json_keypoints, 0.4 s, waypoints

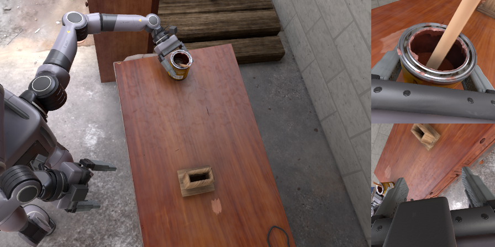R 386 101 1250, 49 48 -73, 17 -87 -46, 94. L 301 688 990, 91 -23 -35, -24 -97 0, 90. Camera 528 21 2050, -7 40 -91, 83 53 17
{"right": {"points": [327.6, 43.2, 1337.6, 376.4, 150.5, 1276.3, 395.7, 51.1, 1223.8]}, "left": {"points": [192.4, 715.9, 1032.1, 288.0, 635.1, 990.3, 314.8, 741.7, 990.1]}}

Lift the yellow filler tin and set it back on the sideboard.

{"right": {"points": [327.5, 42.7, 1337.7, 376.2, 150.0, 1276.3, 395.5, 50.7, 1223.9]}, "left": {"points": [192.2, 716.0, 1027.2, 289.0, 640.0, 985.4, 313.4, 736.9, 985.1]}}
